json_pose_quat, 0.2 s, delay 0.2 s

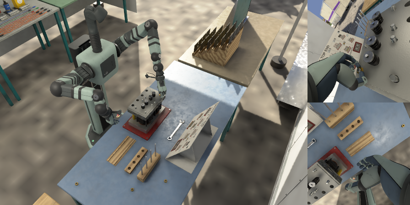R 440 -285 283, -3 87 -50, -1 -50 -87, 60, tips 12 3 105, 17 75 106, 3 76 105, -11 76 102. L 522 72 196, 0 0 -100, -77 64 0, 5, tips 15 -26 90, 16 -51 91, 5 -36 55, -8 -34 50. Base. Camera 1148 -945 1428, -38 56 -74, 84 55 -1
{"right": {"position": [0.440, -0.285, 0.283], "rotation": [0.502, -0.865, -0.002, 0.018], "gripper": 0.060, "thumb": [0.012, 0.003, 0.105], "index": [0.017, 0.075, 0.106], "middle": [0.003, 0.076, 0.105], "ring": [-0.011, 0.076, 0.102]}, "left": {"position": [0.522, 0.072, 0.196], "rotation": [0.000, 0.425, -0.905, -0.002], "gripper": 0.005, "thumb": [0.015, -0.026, 0.090], "index": [0.016, -0.051, 0.091], "middle": [0.005, -0.036, 0.055], "ring": [-0.008, -0.034, 0.050]}, "base": [0.000, 0.000, 0.000]}

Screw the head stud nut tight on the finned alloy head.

{"right": {"position": [0.440, -0.286, 0.282], "rotation": [0.503, -0.864, -0.002, 0.018], "gripper": 0.061, "thumb": [0.012, 0.002, 0.105], "ring": [-0.011, 0.077, 0.102]}, "left": {"position": [0.522, 0.070, 0.196], "rotation": [-0.001, -0.012, -1.000, 0.000], "gripper": 0.000, "thumb": [0.016, -0.036, 0.086], "index": [0.017, -0.043, 0.087], "middle": [0.005, -0.037, 0.053], "ring": [-0.008, -0.034, 0.048]}}
